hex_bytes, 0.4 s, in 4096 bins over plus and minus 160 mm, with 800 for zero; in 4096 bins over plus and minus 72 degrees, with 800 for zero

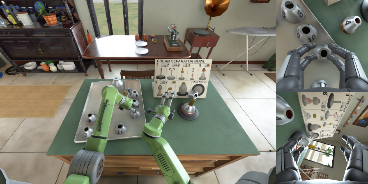R 193 525 427, 54 16 83, -13 -95 27, 110, tips 19 -63 147, 18 63 147, -18 63 147, -18 -63 147. L -31 628 461, 44 85 28, 79 -22 -58, 30, tips 18 23 147, 18 -23 147, -18 -23 147, -18 23 146. Base. Camera 694, 0 72 70, 100 0 0

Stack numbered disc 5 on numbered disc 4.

88D8828A48E880A979209800800800800800800800800800800800800800800800800800800C19800800800800800800800800800800800800800800800
